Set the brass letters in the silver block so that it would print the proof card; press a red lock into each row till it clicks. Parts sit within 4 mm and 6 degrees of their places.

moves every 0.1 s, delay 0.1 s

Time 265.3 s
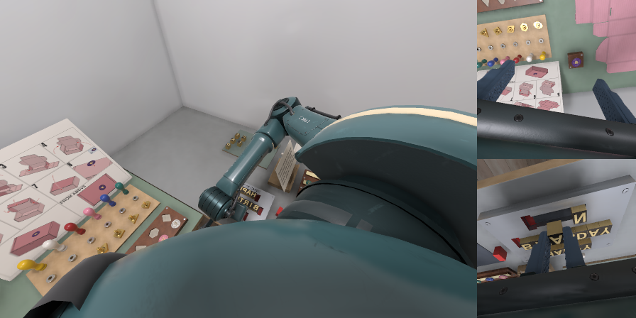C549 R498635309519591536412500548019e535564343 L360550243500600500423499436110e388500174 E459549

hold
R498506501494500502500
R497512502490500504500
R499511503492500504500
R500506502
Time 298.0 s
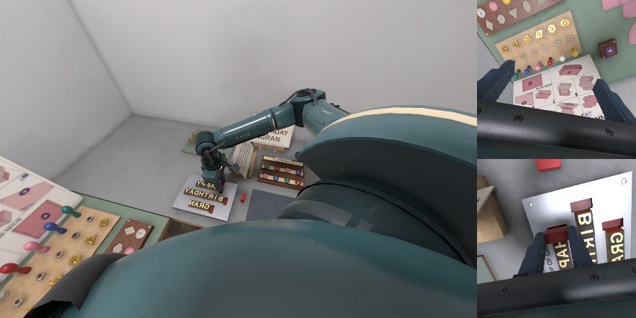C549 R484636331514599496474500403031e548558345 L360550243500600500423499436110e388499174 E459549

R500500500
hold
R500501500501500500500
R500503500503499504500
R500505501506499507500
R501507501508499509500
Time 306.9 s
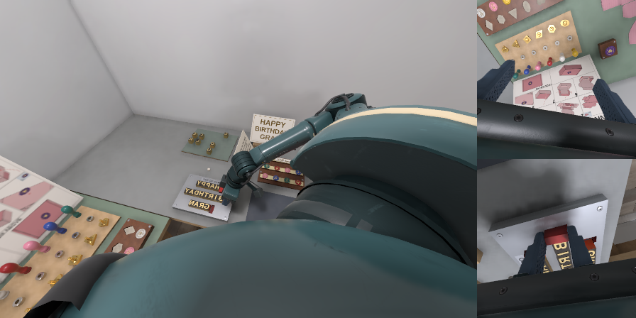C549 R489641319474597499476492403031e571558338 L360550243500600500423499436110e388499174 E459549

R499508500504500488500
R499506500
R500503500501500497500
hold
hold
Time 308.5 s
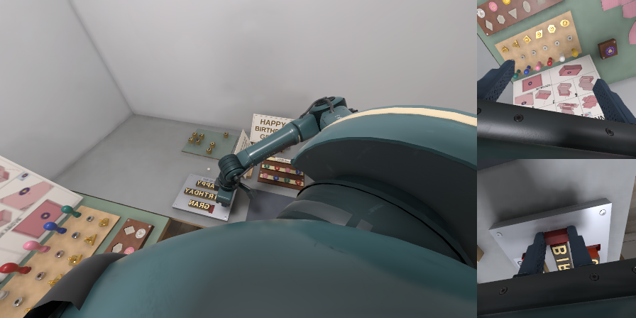C549 R488643319487599503475500403031e562562340 L360550243500600500423499436110e388499173 E459549

hold
hold
hold
R500497501499500500510
R500497501499500500505
R501497499500500499500
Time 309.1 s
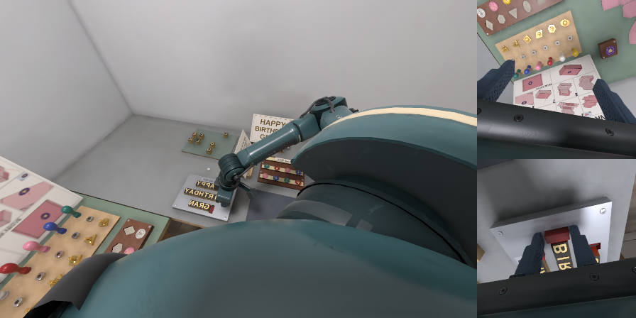C549 R488642319487599503475499403041e562562340 L360550243500600500423499436110e388499174 E459549

R500488499
R502479501500502500500
R513480508499513500500
R527488515499526499507
R538494522499537499500
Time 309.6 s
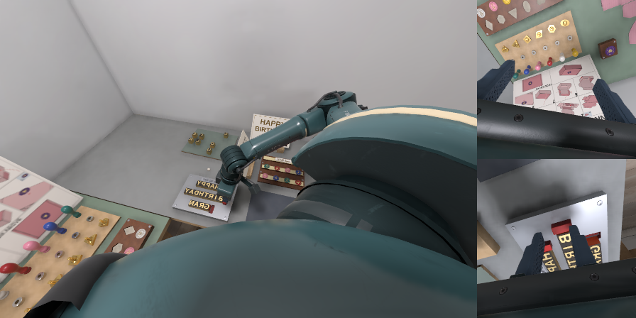C549 R492635321488599504463499407036e566558340 L360550243500600500423499436110e388499174 E459549

R545498526499544499500
R549500526499547499500
R551500526499548498500
R551500525498548499500
R551500523498549500500
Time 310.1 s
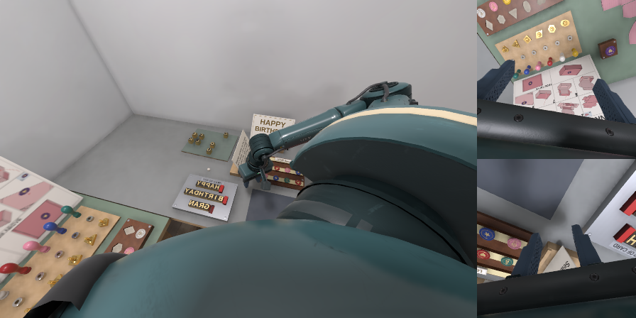C549 R519633335497600509404499472043e589546330 L360550243500600500423499436110e388499174 E459549

R551500520499549500500
R552500519499549500500
R552500517498549500500
R552499515498549500500
R553500512499549501500e519483476
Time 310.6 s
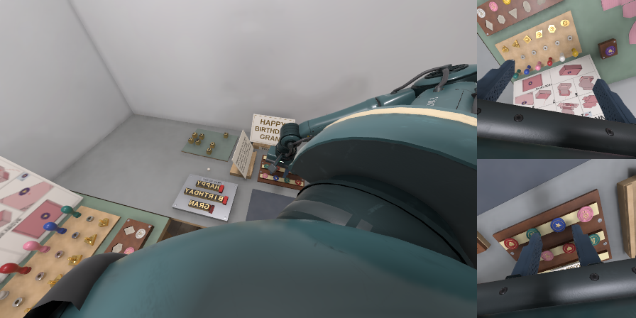C549 R544633344503600506413500550043e599536320 L360550243500600500423499436110e388499174 E459549

R553500510499549501500e516486476
R552500508499548502500
R554500506499548501500
R554499504500548501500
R555500502500549501500e510489479
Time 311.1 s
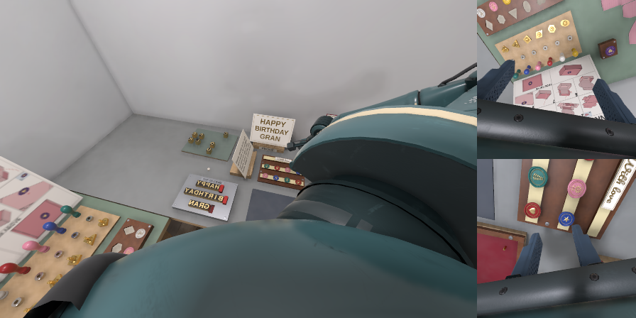C549 R572633348504600501485500599043e607527308 L360549243500600500423499436110e388499174 E459549

R555500500500549502500
R553500500500548502500
R554500499501548501500
R553501499501546501500e505498487
R546503498501540501500e504502491
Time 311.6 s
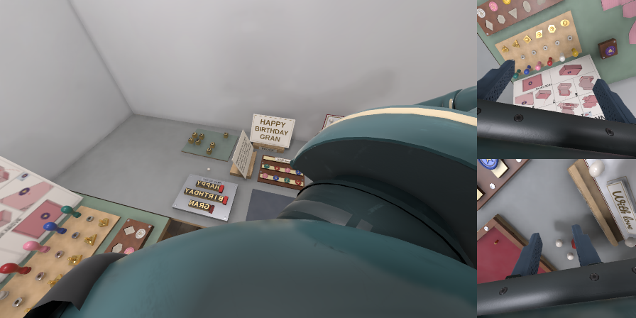C549 R601633348501600499568500573043e610523299 L360550243500600500423499436110e388499173 E459549

R538506498501533500500e503506496
R524508499500521500500e501505500
R513509500500510500500e499504504
R505506500500504500500
hold
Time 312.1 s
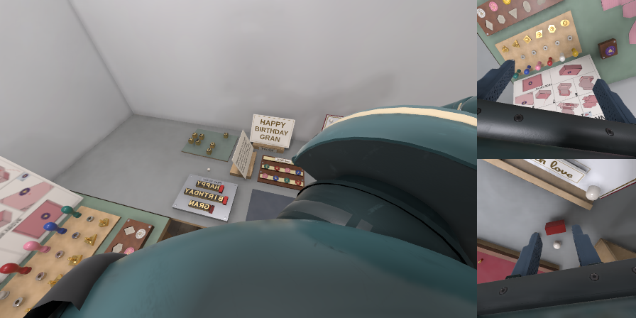C549 R615637347500600500593501538043e611525298 L360550243500600500423499436110e388500173 E459549

hold
R499509497
R498517495
R498520497
R499517499
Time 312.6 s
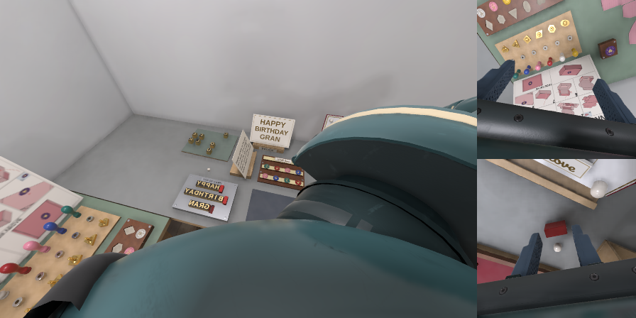C549 R615641346500600500593500537043e611527300 L360550243500600500423499436110e388500173 E459549

R499510500
hold
hold
R500500500500500500460
R500500500500500500460
R500500500500500500460
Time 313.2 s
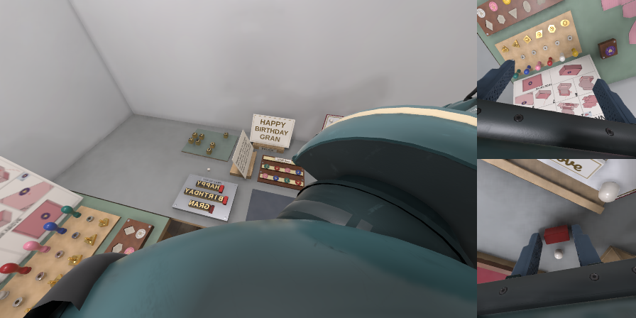C549 R615645346500600500593500537042e610529302 L360550243500600500423499436110e388500174 E459549

hold
hold
hold
R500483500
R497467500
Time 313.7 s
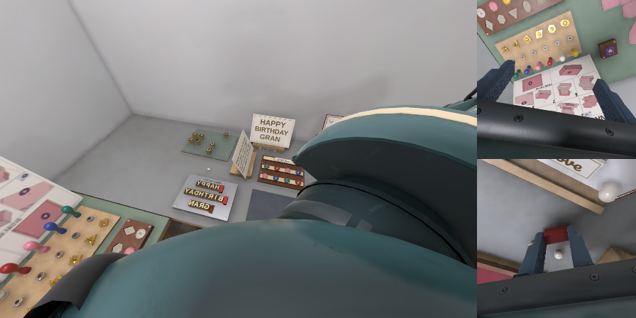C549 R615645345500600500593500537031e610529302 L360550243500600500423499436110e388499173 E459549

R483470499500497500500e504482483
R464484500500493500500e500489495
R449493501500491500500e496495507
R440497500500489500500e495498511
R435499498500488500500
